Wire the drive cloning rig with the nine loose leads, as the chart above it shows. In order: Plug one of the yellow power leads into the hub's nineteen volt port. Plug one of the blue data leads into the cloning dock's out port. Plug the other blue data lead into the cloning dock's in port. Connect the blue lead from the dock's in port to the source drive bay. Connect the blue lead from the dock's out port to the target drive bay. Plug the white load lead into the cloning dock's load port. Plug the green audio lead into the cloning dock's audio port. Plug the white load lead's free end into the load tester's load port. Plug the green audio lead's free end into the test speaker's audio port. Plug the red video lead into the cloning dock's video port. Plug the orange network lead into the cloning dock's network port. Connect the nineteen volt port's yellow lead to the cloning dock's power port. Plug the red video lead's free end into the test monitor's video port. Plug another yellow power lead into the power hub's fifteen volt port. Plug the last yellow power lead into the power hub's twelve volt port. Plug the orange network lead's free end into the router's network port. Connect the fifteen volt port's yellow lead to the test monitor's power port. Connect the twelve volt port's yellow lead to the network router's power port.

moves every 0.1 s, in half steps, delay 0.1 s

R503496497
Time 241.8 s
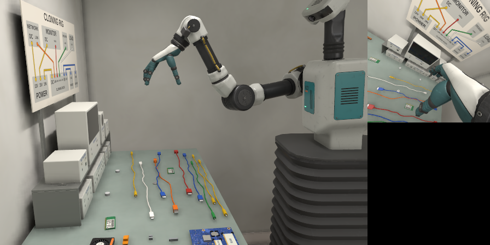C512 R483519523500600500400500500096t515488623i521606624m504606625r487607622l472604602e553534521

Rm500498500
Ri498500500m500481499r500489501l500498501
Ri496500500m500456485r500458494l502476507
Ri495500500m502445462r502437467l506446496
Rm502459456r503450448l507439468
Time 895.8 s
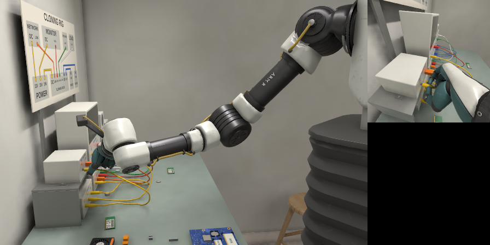C512 R431582458445583506497491600000t516536606i519556608m506545563r489543556l478542551e535545453

R488494497500506504500
R487492499
R486492498
R483492499
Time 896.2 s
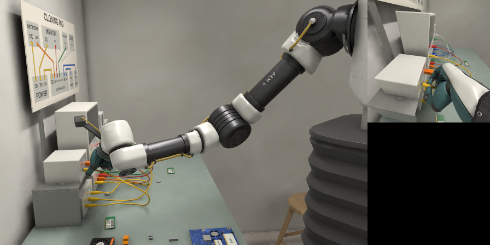C512 R431582458444582509502491600000t516536606i519556608m506545562r489543556l478542551e534545451

R481492498
R482492497t505523485
R484492497
R488492497499500502500
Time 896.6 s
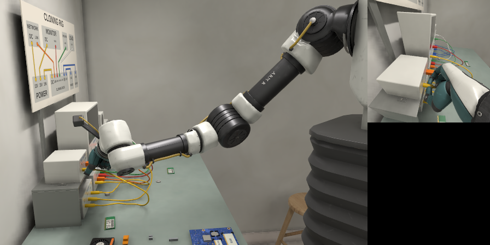C512 R429582458444582509502491600000t515536605i519556608m506545562r489543556l478542551e533544449

hold
R488494497
hold
hold
R494492498
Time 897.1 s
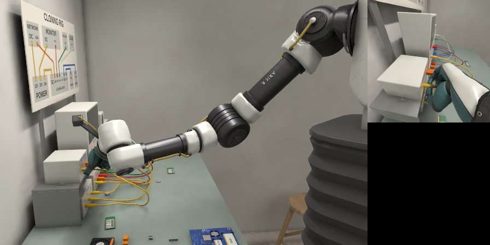C512 R429582458443582508502491600000t515536605i518556608m506545562r489543556l478542551e533544449

R501492498t504517490i504482488
Rt501506497i501493497
R501492498t500499500i500501500
Rt500497500i500503500
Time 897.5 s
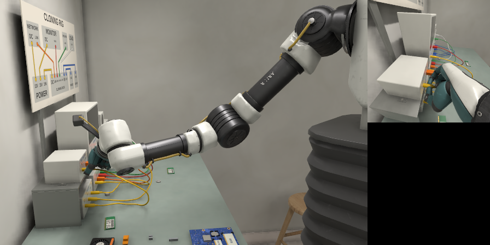C512 R429582458443582508502492600000t515536606i518556609m506545562r489543556l478542551e534545450

Rt500495500i499505500
Rt501493501i499508499m500499505r500498503l500499501
Rt502497501i499505499m500499506r500499503l501498505
Rm500500506r500498506l500499504
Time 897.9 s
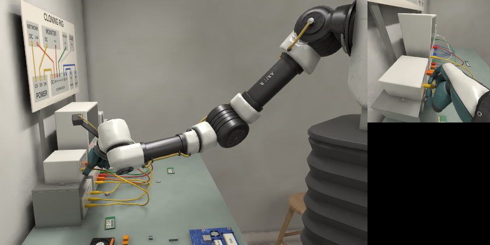C512 R429581458443582508502492600007t515531606i518561609m506545564r489543557l478541552e534545450

Rt502501500m500500506r500499504l500499503
Rm500500505l500500502
Rm500499504r500500502
Rm500500502l501500502
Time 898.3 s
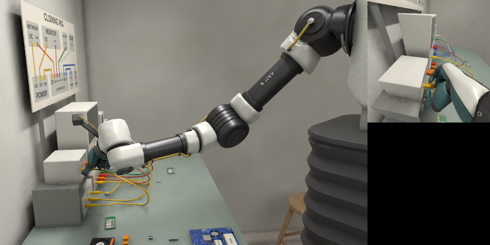C512 R429581458443582508502492600009t517530606i518564608m506544572r490541562l478540556e534545450

Rr500500502
Rr500500502l500500502
R508492501l500500502
R517482501
R530478502
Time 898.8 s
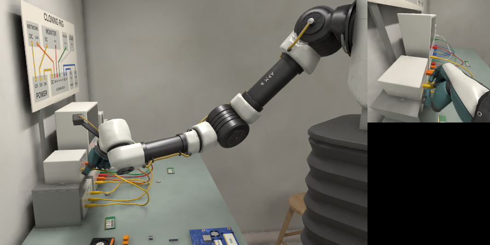C512 R430581458443582508502492600008t517530606i518564608m506544574r490541565l478539559e534545451

R541480505499500497500
R560490508498500495500
R579498510497500492500
R597506511497500492500
